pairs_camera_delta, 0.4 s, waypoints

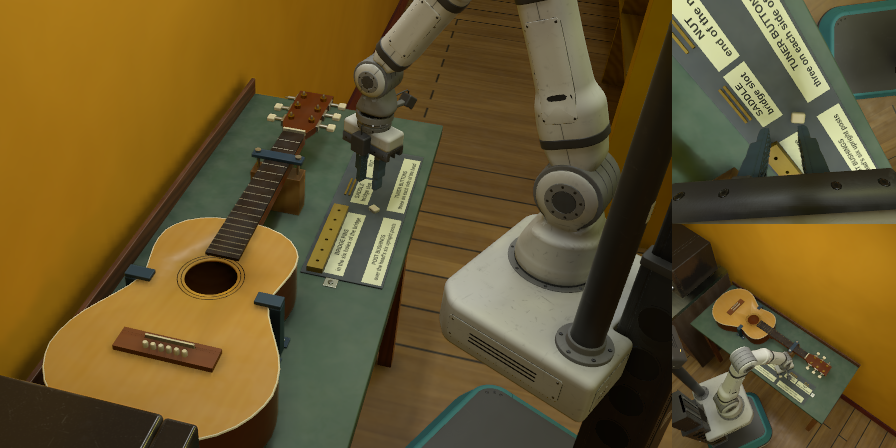R 64 -88 1553, -5 79 61, 73 45 -52, 29. Base. Camera 940, 5 -79 -61

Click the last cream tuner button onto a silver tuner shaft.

position x=+12 y=+44 z=+15 rotation rx=-0.4 ry=+7.6 rz=+5.7 | base forward=+0 left=+0 turn_left=+0.0
